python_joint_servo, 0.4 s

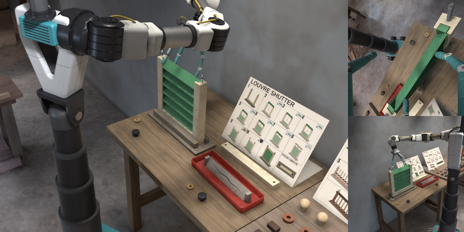R joints 77 31 -77 76 106 -104 72, 553 -135 339, -45 20 -87, 79 -36 -50, 158, tips 0 -85 200, 74 43 200, -74 43 200. Torso joints 514. Base. Camera -870 -965 1206, 71 42 -56, 52 -86 0
arm.servo_j([1.345, 0.535, -1.346, 1.323, 1.845, -1.809, 1.257])
arm.gripper.move(0.158)
arm.move_thumb(0.000, -0.085, 0.200)
arm.move_index(0.074, 0.043, 0.200)
arm.move_middle(-0.074, 0.043, 0.200)
torso.move(0.514)
base.move(0.000, 0.000, 0.000)

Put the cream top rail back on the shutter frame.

arm.servo_j([1.424, 0.720, -1.412, 1.455, 1.870, -1.798, 1.206])
arm.gripper.move(0.122)
arm.move_thumb(0.000, -0.065, 0.200)
arm.move_index(0.056, 0.032, 0.200)
arm.move_middle(-0.058, 0.033, 0.200)
torso.move(0.516)
